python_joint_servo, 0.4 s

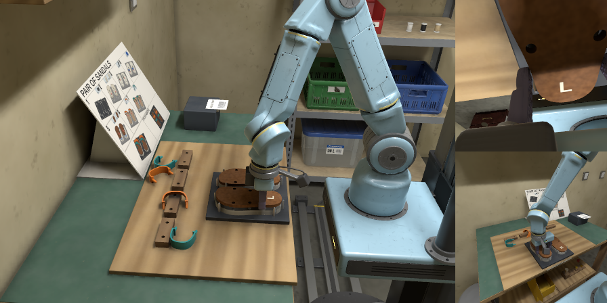R joints 5 22 33 136 -34 32 41, 373 133 62, 0 0 -100, 1 -100 0, 63. Torso joints 509. Camera 412 987 718, 5 -86 -52, -100 -6 2
arm.servo_j([0.088, 0.385, 0.581, 2.373, -0.596, 0.559, 0.718])
arm.gripper.move(0.063)
torso.move(0.509)

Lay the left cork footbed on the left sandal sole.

arm.servo_j([0.060, 0.406, 0.550, 2.382, -0.618, 0.526, 0.757])
arm.gripper.move(0.049)
